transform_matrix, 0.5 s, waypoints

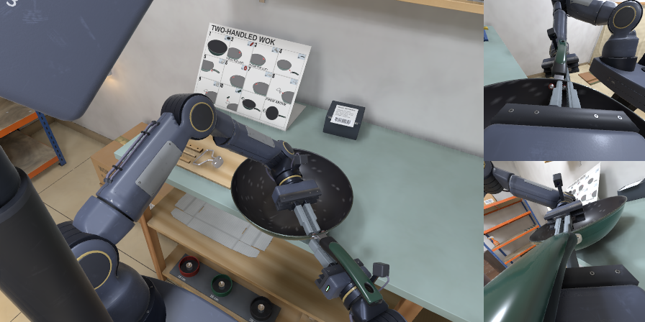R 419 -122 68, 53 85 -2, 80 -51 -32, 7. L 440 -98 87, -64 -74 -22, -77 63 8, 8. Base. Camera -63 -209 746, 63 39 -67, 52 -85 0
right matrix: 0.281 0.802 0.527 0.419 -0.151 -0.505 0.850 -0.122 0.948 -0.318 -0.021 0.068; gripper: 0.007
left matrix: -0.075 -0.769 -0.635 0.440 -0.219 0.634 -0.742 -0.098 0.973 0.084 -0.215 0.087; gripper: 0.008
base: 0.000 0.000 0.000

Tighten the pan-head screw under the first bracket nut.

right matrix: 0.281 0.802 0.527 0.419 -0.151 -0.505 0.850 -0.121 0.948 -0.318 -0.020 0.068; gripper: 0.004
left matrix: -0.673 -0.172 -0.719 0.437 0.536 0.557 -0.635 -0.095 0.510 -0.813 -0.282 0.085; gripper: 0.006
